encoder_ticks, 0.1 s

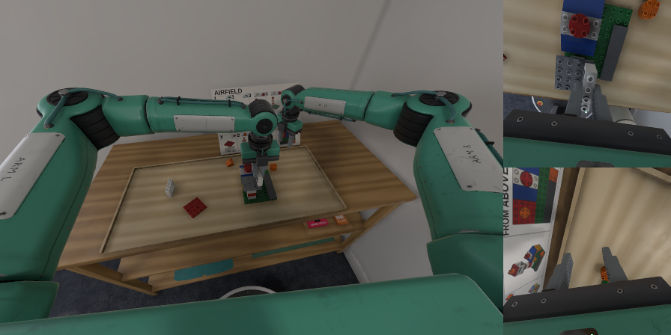R joints 97 29 -108 69 -79 78 -85, 729 -213 94, 0 0 -100, -83 -56 0, 46. L joints 98 10 -97 97 97 -83 91, 511 -66 142, -1 0 -100, 7 -100 0, 14. Torso joints 540. Base. Camera 136 -9 571, 68 -6 -73, -9 -100 0
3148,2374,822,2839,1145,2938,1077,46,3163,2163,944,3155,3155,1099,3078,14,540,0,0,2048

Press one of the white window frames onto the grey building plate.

3148,2375,822,2839,1146,2938,1077,46,3152,2169,942,3159,3146,1113,3075,7,540,0,0,2048
